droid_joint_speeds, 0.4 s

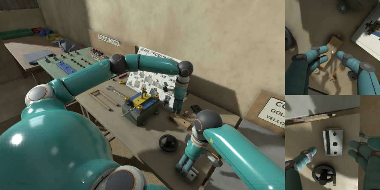R joints 114 101 -76 137 -74 85 67, 360 -283 912, 0 0 -100, -99 11 0, 70, tips 0 -45 145, 12 43 147, -12 43 147. L joints 133 21 -90 52 -69 88 88, 571 -81 930, 0 0 -100, 87 49 -1, 18, tips 0 18 145, 12 -17 147, -12 -17 147. Torso joints 379. Base. Camera 27 -335 1453, 58 54 -61, 69 -72 2

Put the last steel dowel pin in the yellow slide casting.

[0.00, 0.00, 0.00, 0.00, 0.00, 0.00, 0.00, 0.44, 0.000, 0.000, 0.000, 0.000, 0.000, 0.000, 0.000, 0.000, 0.000, -0.07, 0.00, -0.03, 0.08, -0.05, -0.10, 0.05, 0.86, 0.000, 0.000, 0.000, 0.000, 0.000, 0.000, 0.000, 0.000, 0.000, 0.000, 0.000, 0.000, 0.000]
